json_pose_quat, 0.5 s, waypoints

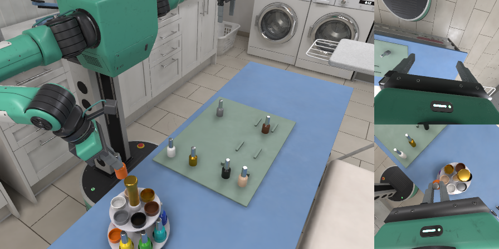R 478 -486 221, 28 38 -88, 80 -59 0, 15. L 338 421 310, 1 0 -100, 0 100 0, 110. Base. Camera 881 -823 721, -41 68 -61, 85 52 1
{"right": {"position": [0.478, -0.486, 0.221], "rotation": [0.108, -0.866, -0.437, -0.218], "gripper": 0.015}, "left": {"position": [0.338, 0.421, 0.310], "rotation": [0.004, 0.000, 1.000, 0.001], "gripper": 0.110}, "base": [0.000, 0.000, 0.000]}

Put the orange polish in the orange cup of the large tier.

{"right": {"position": [0.472, -0.598, 0.180], "rotation": [0.112, -0.863, -0.441, -0.219], "gripper": 0.000}}
